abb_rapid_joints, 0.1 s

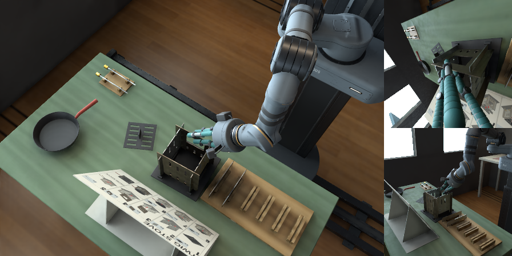R joints 62 -77 62 106 127 -56 59, 488 -252 915, 5 -70 -72, -54 58 -60, 22. Torso joints 865. Base. Camera 970 25 1960, -42 -25 -87, -57 82 3
MoveAbsJ [62.0,-77.2,61.7,106.2,127.3,-55.7,58.6], vmax, fine, tool0;
g_MoveTo 21.7;
Set_torso [864.8];
Set_base [0.0,0.0,0.0];

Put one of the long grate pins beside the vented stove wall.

MoveAbsJ [61.0,-76.1,56.3,109.3,129.6,-56.9,56.0], vmax, fine, tool0;
